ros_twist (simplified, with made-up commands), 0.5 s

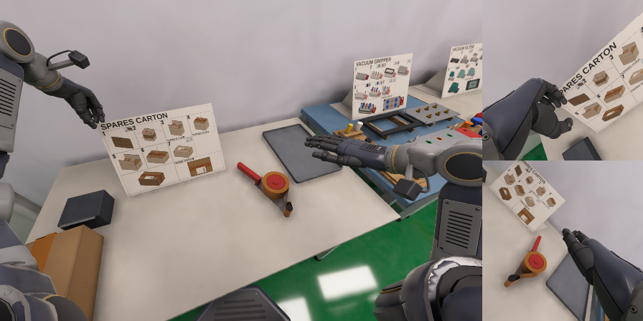R 400 -268 1013, 21 15 -97, 79 56 26, 30, tips 55 104 74, 27 143 97, 5 153 102, -17 145 98, -40 123 85. L 583 420 1076, -18 -3 -98, -97 -18 18, 30, tips 16 -27 124, 21 -71 125, 4 -73 125, -12 -71 122, -27 -73 109. Base. Head -3 47. Camera 113 -4 1381, 68 -4 -73, -5 -100 0

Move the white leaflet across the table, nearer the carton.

right_twist: {linear: {x: 0.000, y: -0.001, z: 0.000}, angular: {x: 0.00, y: 0.00, z: 0.00}}
right_gripper: {position: 0.029}
right_thumb: {thumb_x: 0.000, thumb_y: 0.000, thumb_z: 0.000}
right_index: {index_x: 0.000, index_y: 0.000, index_z: 0.000}
right_middle: {middle_x: 0.000, middle_y: 0.000, middle_z: 0.000}
right_ring: {ring_x: 0.000, ring_y: 0.000, ring_z: 0.000}
right_little: {little_x: 0.000, little_y: 0.000, little_z: 0.000}
left_twist: {linear: {x: 0.159, y: -0.157, z: -0.014}, angular: {x: 0.01, y: -0.04, z: -0.05}}
left_gripper: {position: 0.030}
left_thumb: {thumb_x: -0.001, thumb_y: -0.003, thumb_z: 0.000}
left_index: {index_x: 0.000, index_y: 0.004, index_z: -0.002}
left_middle: {middle_x: 0.000, middle_y: 0.007, middle_z: -0.002}
left_ring: {ring_x: 0.000, ring_y: 0.000, ring_z: 0.000}
left_little: {little_x: 0.000, little_y: 0.000, little_z: 0.000}
cmd_vel: {linear: {x: 0.000, y: 0.000}, angular: {z: 0.000}}
head: {pan: 0.00, tilt: 0.00}
